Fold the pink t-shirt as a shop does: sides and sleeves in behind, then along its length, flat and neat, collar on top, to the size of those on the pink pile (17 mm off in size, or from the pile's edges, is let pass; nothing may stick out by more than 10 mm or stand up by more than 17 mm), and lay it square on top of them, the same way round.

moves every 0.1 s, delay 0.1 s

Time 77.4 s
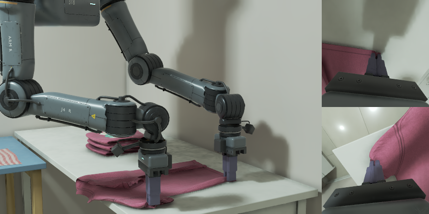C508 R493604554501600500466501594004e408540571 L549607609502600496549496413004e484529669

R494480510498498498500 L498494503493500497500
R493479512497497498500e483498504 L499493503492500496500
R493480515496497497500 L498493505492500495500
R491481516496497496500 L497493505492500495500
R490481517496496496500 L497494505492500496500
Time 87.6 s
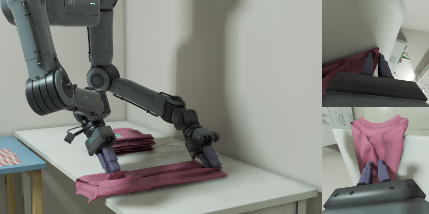C508 R464600605542578453448563558019e432534549 L540603624540557428528418450019e446539701

R498501504505501504500 L498500504505500503500
R497501505507501506500 L497500506506500504500
R496500506508501507500 L497500507507500504500e498500500
R495500506509501507500 L496500507508500504500
R495500507510501508500 L496499507509500505500
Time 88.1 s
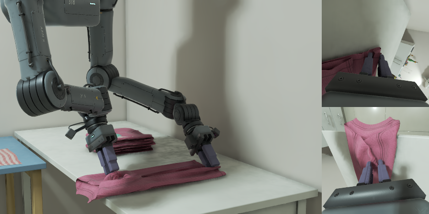C508 R463600607534585461444552564019e427534546 L539603627536566434532425443019e446539701

R495501508510502508500 L496499508510500505500
R495500509510502508500 L496500509510500505500
R494500509508501508500 L495500509510500506500
R493500509507500508500 L495499509511500506500
R494500510507500507500 L495498509511500506500
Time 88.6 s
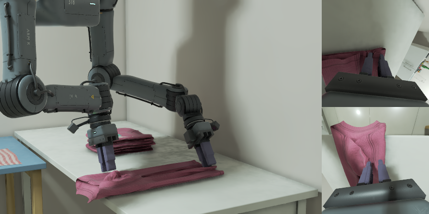C508 R459601612518596478439529574019e415536546 L536602632528581449540442429019e447539702

R494499510507501507500 L495498509511500506500
R495498509507501506500 L496497507511500506500
R496497507507500505500 L497496506511500506500
R497492505506500504500 L497492505511500507500
R497488504505500503500 L497488505512500507500
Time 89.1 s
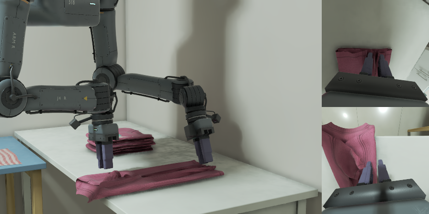C508 R456599617506599490437511577019e402538554 L534600636518593467545463419019e451539700

R498485504505500503500 L497485506511500506500
R499484503505500503500 L498484505510500506500
R499485503504500502500 L498485503509500505500
R499488501502500501500 L498488501507500504500
R499493500
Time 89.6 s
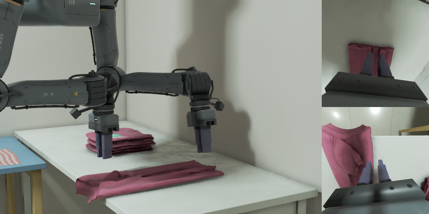C508 R455591619501600499437501577019e388537565 L533592638508599485548483414019e454539682

hold
L500500501501500500500
hold
hold
hold
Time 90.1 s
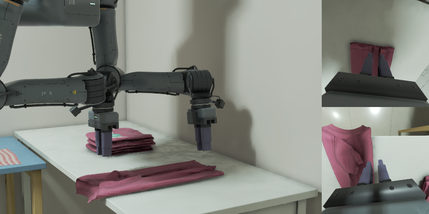C508 R455590619500600499437501577019e387536567 L532591639507599488548486414019e454539677

R502500498501497500540 L500500499500497501540
R504500495501494500540 L500500497500493501540
R505500493500493500540 L500500495500491501540
R506500492500492500540 L500500496501490501540
R506500492500490500540 L500500497501489502540
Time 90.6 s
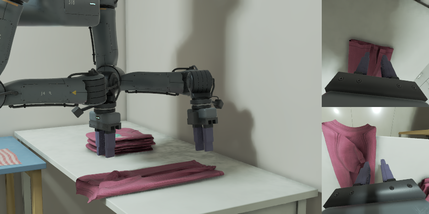C508 R457590616500600500430500572039e386536569 L532591637507599488558487419042e455539678

R507500492500490500540 L499500496501488502540
R507500491500489500531 L499501495501487501526
R507500491500489500500 L500501495501486501500
R507500490500488500500 L499500495501486502500
R508500489499487500500 L499500494501485502500
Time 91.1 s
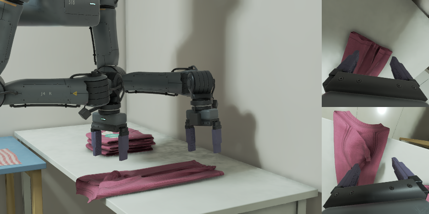C508 R461590612500600501417500556091e385536573 L532592635506600492576490436089e455539679

R508500489499487500500 L499500494501484502500
R509500490500487500500 L499500495501484502500
R508500490500486500500 L499500494501484501500
R508500489500486500500 L499501494501484501500
R508499489500486500500 L498501494501483502500
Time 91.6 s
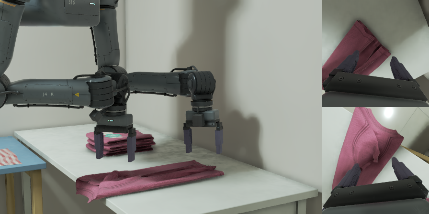C508 R465590606500600500406500535091e386536578 L532592632505600496591494458089e456539679

R508499489500485500500e506500516 L498501494501483502500
R508500490500485500500 L498501494501483502500
R508500490500486500500 L498501495501483502500
R508500490500486500500 L498501494501483502500
R507500490500485500500 L498501494501483502500
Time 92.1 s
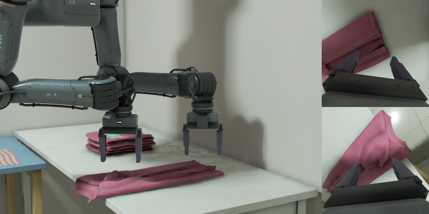C508 R470590600500600501400500505091e389536586 L530592628502600499600498493089e457539679

R508501490500485500500 L498502494500483501500
R508502490499486500500e507502500 L497503494500483501500
R508504490499487500500e506503493 L496505494500483501500
R507507489500486500500e507503492 L496506493500484500500
R507509490500486500500 L497507494500484500500
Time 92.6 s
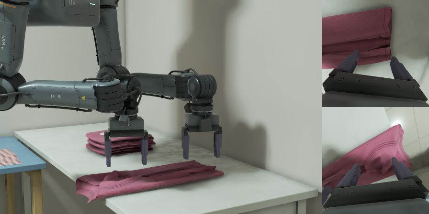C508 R474592594499600500403499478091e393537587 L529594625500600500597500526089e458539678

R507509492500487500500 L497508495500484500500
R506510493500488500500 L497509496500485500500
R503510494500489500500 L498509497500487500500
R502510497500491500500e501503481 L499509498500489500500
R501510499500493500500 L500509499500492500500
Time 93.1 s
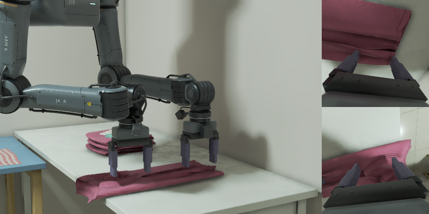C508 R477597590499600500410499455091e398538582 L527599623500600500586500551089e458539680

R500511500 L499509500500496500500
R500512500 L500509500
R500512500 L500510500
R500510500 L500509500
R500506499 L501506498500501500500
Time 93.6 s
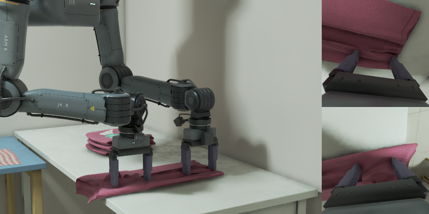C508 R477603590499600500413499451091e399539571 L527604622500600500583500556089e459539681

R501502498 L502502497500502500500
R502500496 L503500495500503500500
R503500495 L503500494500504500500
R503500495 L503500492500505500500
R503500495 L504500492500504500500
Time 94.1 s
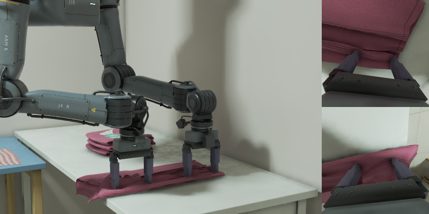C508 R478604588499600500412499452091e400539569 L529605620500600500586500552089e462538679

R503500495 L504500493499504500500
R503500496 L504500494499504500500
R502500497 L503500495500503500500
R501500497 L502500495500503500500
hold
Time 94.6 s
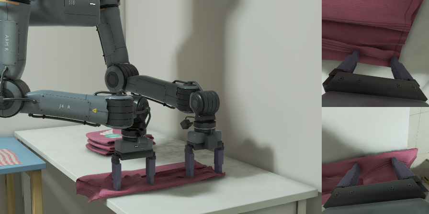C508 R479604586499600500413499452091e401539569 L531605617500600500589500546089e465538677

hold
R500500500
L501500500
hold
hold
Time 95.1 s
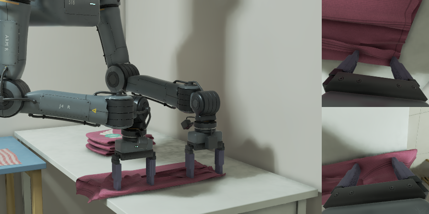C508 R479604586499600500413499452091e401539569 L531605616500600499590501545089e465537677

hold
R500501500 L500501500
R501502499 L500502499
R501503499 L501502499
R500503499 L501502499
R500502499
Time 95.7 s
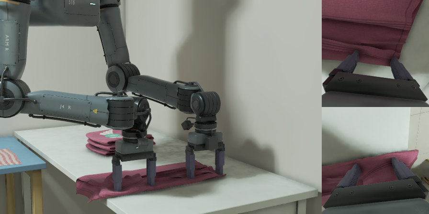C508 R480605586499600500412499452091e401539568 L531606616500600499589500545089e466537676

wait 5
R500500499
hold
hold
R500500500
hold
R500497500e501497499 L500499500
R500491500e501491499 L500492500e500491500
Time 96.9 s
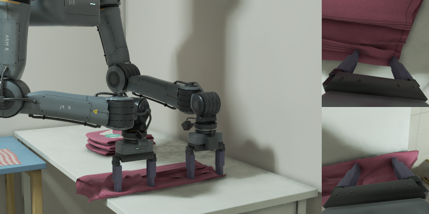C508 R480606585499600500413499452091e401539567 L531606616500600499589500545089e466537676

R501485500e500484499 L500485500e500484500
R500482500e500481499 L500482500e500481500
R500484500e500484498 L500485500e500484500
R500492499e500491498 L500492500e500492500
hold
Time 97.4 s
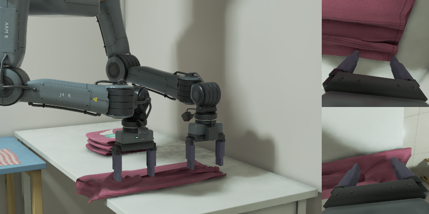C508 R480598585499600500412499452091e401532567 L531599616500600499589501545089e466530676

hold
hold
hold
R505497500500502500460 L501497499500502500460
R510494499500504500460 L503494498500504500460
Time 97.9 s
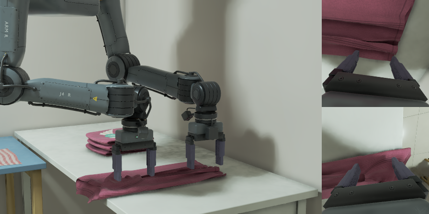C508 R480598585499600500412499452091e401531567 L531598616500600499590501544089e466529676

R515492499500506500460 L505491498500505499460
R517491498500507500500 L505491498500506500500
R518491498500507500500 L505491498500507500500
R520491498500508500460 L506491497500508500460
R523492497500509500474 L507491496500509500469
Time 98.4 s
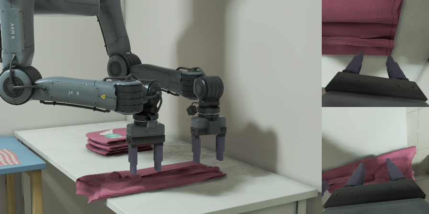C508 R489593584499600500407499463054e407532575 L534593615500600499594500534058e467529675

R525493496499510500500 L508492496500509500500
R527493496499511499500 L508494497501510500500
R528494497500512499500 L508495497501512500500
R529495497500513500500 L508494496500513500500
R530495497500513500500 L509494496500512500500
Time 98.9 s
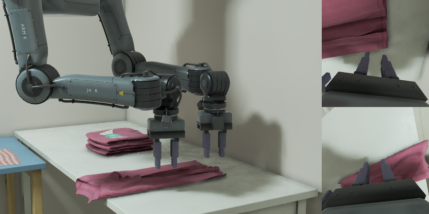C508 R503590583500600500401500483035e419531576 L538590613500600500599500514034e471527672

R531495496500513500500 L509495496500511500500
R531496496500513500500 L509496496500512500500
R531496497500512499500 L509496496500512500500
R530496497500512499500 L509496496500511500500
R529497496500511500500 L508497496500511500500
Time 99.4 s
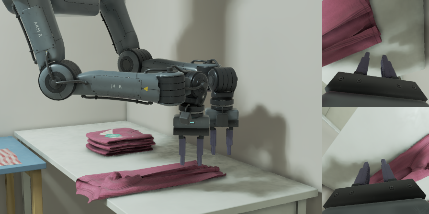C508 R520587581500600500400500507035e434529574 L543587611500600500600500491034e477525669

R529498496500510500500 L508498496500510500500
R527499497500510499500 L508499496500509500500
R525499498500509499500 L507499497500508500500
R521499497500508500500 L506499497500507500500
R518499498500507500500 L505500498500506500500
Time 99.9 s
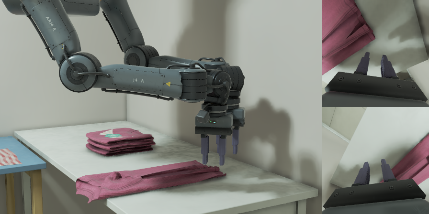C508 R535586579500600500403500526035e447524570 L547586609500600500597500474034e482522667

R511500499
L500500500500501500500
hold
R499500500
hold
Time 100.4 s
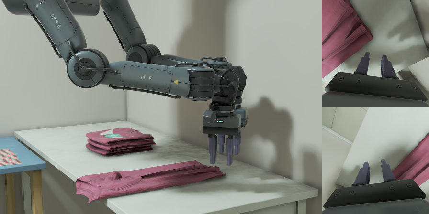C508 R539586579500600500405500530035e452521569 L548586608500600500595500470034e484521666

B500497506
B499491516
B499485527
B499479538
B499473548
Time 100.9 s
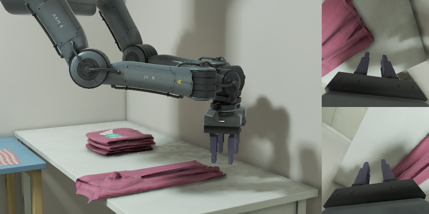C508 R540586582500600500403500525035e454521568 L548586612500600500597500476034e481521666

B499468556
B499465563
B499462569
B499459574
B500457577
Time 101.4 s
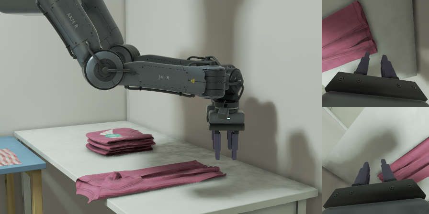C508 R544586593500600500400500501035e462521560 L544586624500600500600500499034e467521662

B500457578
B500457577
B499459575
B499461571
B499464566
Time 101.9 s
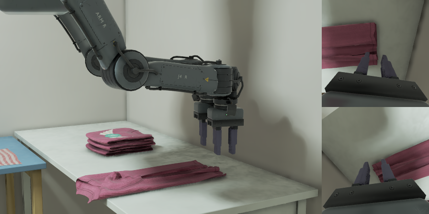C508 R544586608500600500404500472035e476521553 L536586638500600500596500528034e451521652

B499467559
B499472551
B499477541
B499483531
B500489520
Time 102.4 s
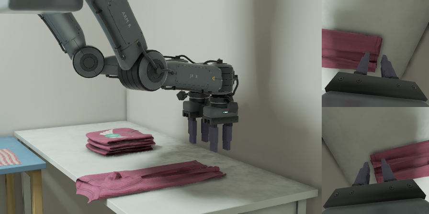C508 R542586618500600500411500454035e487521550 L528586645500600500589500546034e442521642

B500495509
L500500501
hold
hold
hold
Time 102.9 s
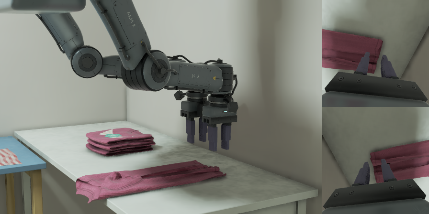C508 R542586619500600500413500452035e489521550 L527586646500600500587500549034e440521640

R499505502 L500505501
R498511503 L498511503
R498514503 L498514504
R499515504 L498515503
R499516504 L499516504
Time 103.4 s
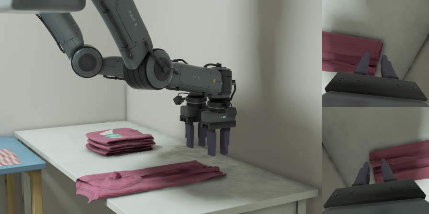C508 R541591621500600500413500452035e491520550 L526591647500600500587500549034e440520642

R499516504 L498517504
R498517503 L499516503
R499516502 L499516501
R500515501 L500515500
R500513500 L500514500
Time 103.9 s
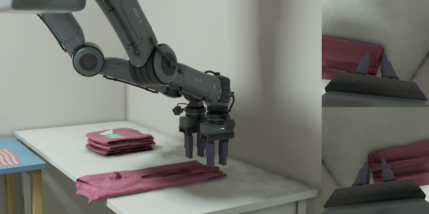C508 R540600622500600500413500452035e494518552 L525600649500600500587500549034e441519644

R500511500 L500512501
R500510500 L499510501
R500508500 L500508500
R500507500 L500506500
hold
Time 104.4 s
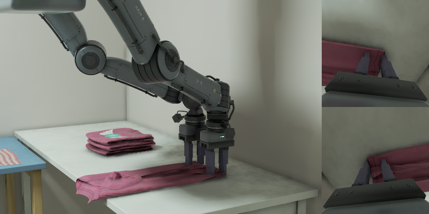C508 R540606622500600500413500452035e495517553 L525606649500600500587500549034e443518645

L500501500
R499501500500500500497
R500501500500500500496
R500501500500500499490
R499501500500500499509
hold
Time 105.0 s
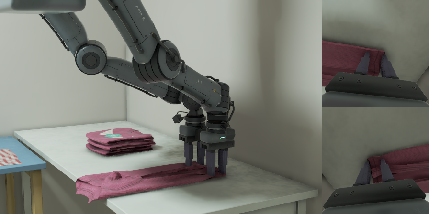C508 R540606622500600500413500451025e496516554 L526606649500600500587500549034e444518645

R500501500500500500500
hold
hold
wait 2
R500501499
R500501499500500500497 L500502500499500500497
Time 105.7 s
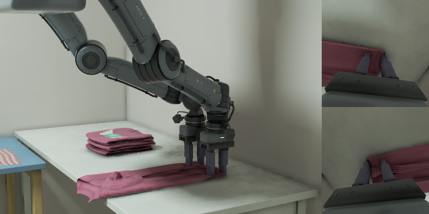C508 R540606623500600500413500451034e496516554 L526606649500600500587500549034e444518645

R500502499
R499503499 L499502499500500500500
R499503499500500500508 L499503499500500500496
R499503499500500500497 L499503500500500500508
L499502500500500500497
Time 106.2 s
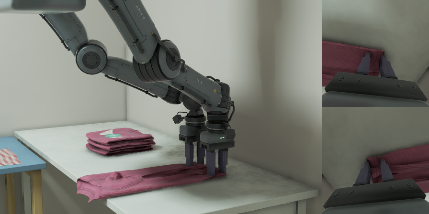C508 R540606623500600500413500451031e496516554 L526606649500600500587500549031e444518645

R499503499
R499503499500500499508 L499503499
R499503499500500499497
hold
L498503500500500500497
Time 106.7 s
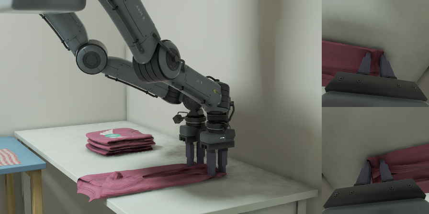C508 R541606623500600500413500451030e496516554 L526606649500600500587500549028e444518645

hold
L498503499500500500497
R499503499500500500497
L498504500500500500497
R499503499499500500497
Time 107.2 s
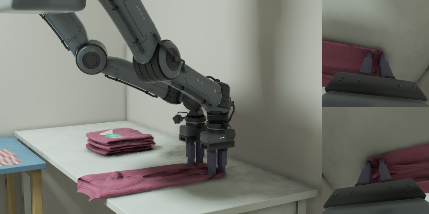C508 R541606623500600501413500451024e496516554 L526606649500600500587500549020e444518645

L498503500500500500497
R499503499500500499497
L498503499499500501497
R499503498500501500497
L498504500500500500497
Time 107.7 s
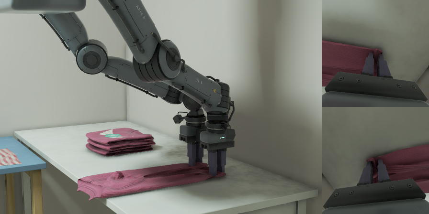C508 R541606623500600500413500451016e496516554 L526606649500600500587500549015e444517646

R499503499500500500497
L497503499500500500497
R499503499500500499497
L498504499500500500497
R499503498499500500497
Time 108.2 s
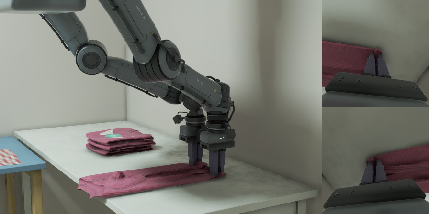C508 R541606623500600500413500451011e496516554 L526606649500600500587500548010e444518646

hold
hold
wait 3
L497503499
R498503498
L496504499
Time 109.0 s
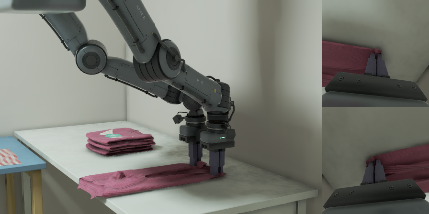C508 R541606623499600500413499451008e496516554 L526606649501600500587499548007e444518646

R497503497 L496504498
hold
R497503497 L495504498
R496504497 L495504498
R496504497500500500500 L495504497
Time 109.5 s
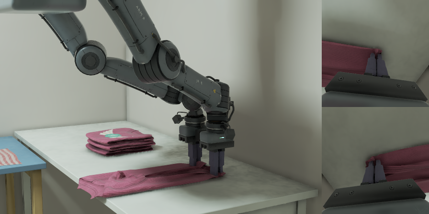C508 R540606622500600500413500451008e495517554 L526606649501600500587499548007e443518645

R496503497 L495505497
R495504496 L494505497
hold
R495504496
L494505497
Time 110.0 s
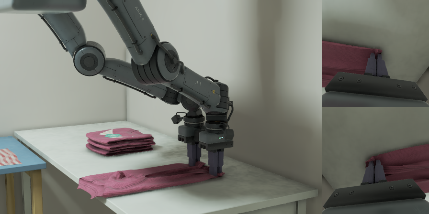C508 R540606622500600501413500451007e495517553 L525606649501600501587499548007e442519645

R495504496
L494505497
R495504496 L494505497
L494504497
R495504496 L493505497
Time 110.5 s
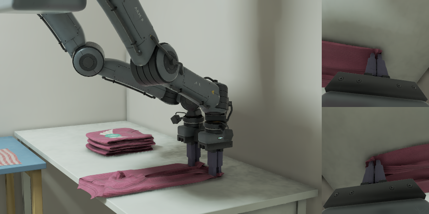C508 R539606622500600501413500451007e494518552 L524606648501600501587499549007e441519645

R495504496
L494505498
R495504496 L494505497
hold
hold
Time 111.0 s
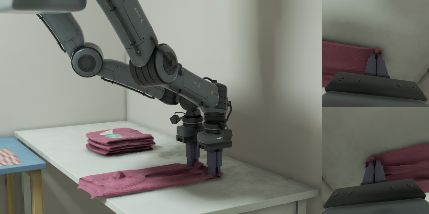C508 R538606621500600501413500451007e494519551 L524606648501600500587499549007e440520645

L495505498
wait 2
R495504496499500500497 L493505497499500501497
R493504495 L491504496
R491504494 L490504496
R491503494 L491504496500500502500
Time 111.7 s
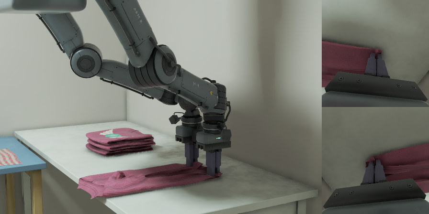C508 R538606621500600500413501451007e493519550 L523606647501600500587499549007e439521645

R492502494 L491503496
R492501494 L491501495
R492498495501500497500 L490498495501500497500
R493492496504500494500 L492492496502500493504
R493484496506500492500 L493484497503500490500
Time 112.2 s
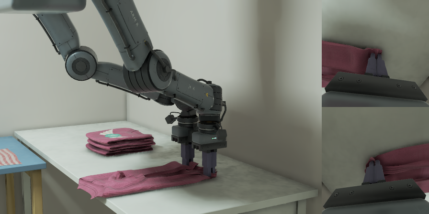C508 R534606619502600501413502451004e490522546 L519606646501600501587498549005e434523644

R494478496507500490500 L495477497504500489500
R495474497507500489500 L495474496505500489500
R494473497507499490500 L494474496505500488500
R493473496507499490500 L493474496505500488500
R492475496507500490500 L492474496505500489500
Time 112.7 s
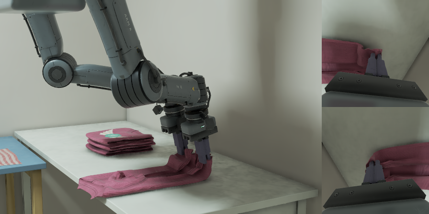C508 R531594617520597513415524453004e485528528 L516594644521597509585477548005e417528648

R491476495507500490500 L491475495505501489500
R491476495507499490500 L491477495504501489500
R490478495507499490500 L490479495504501489500
R490481495507499490500 L491480494505501489500
R489483495506499491500 L490483494505500490500
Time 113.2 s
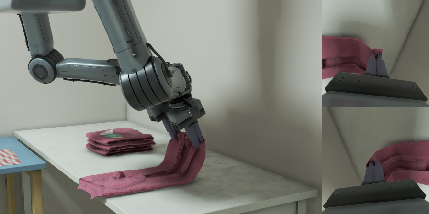C508 R525580614537589526422546456004e493524510 L510580641541589517578455544005e404524664

R489485495505500491500 L489485494504500490500
R489487494505500492500 L489487494504501491500
R489489494505499493500 L489489494504501492500
R489491495504499494500 L491491492503500493500
R491494495503500494500 L491494495503500494500
